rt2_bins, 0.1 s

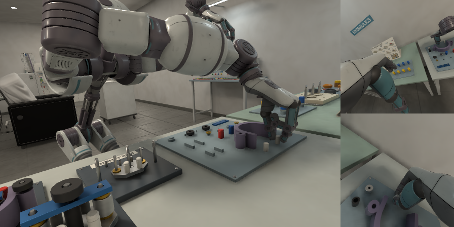R 883 -63 30, 1 0 -100, 94 -34 1, 0, tips 21 44 153, 24 72 155, 9 53 89. L 539 380 347, 0 0 -100, -100 0 0, 119, tips 22 14 152, 30 -130 154, 6 -130 154. Camera 941 -677 241, -55 80 -23, 83 55 -7

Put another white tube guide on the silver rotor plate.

0 122 122 138 128 128 128 255 128 128 128 128 128 128 128 128 128 128 128 128 128 128 128 0 128 128 128 128 128 128 128 128 128
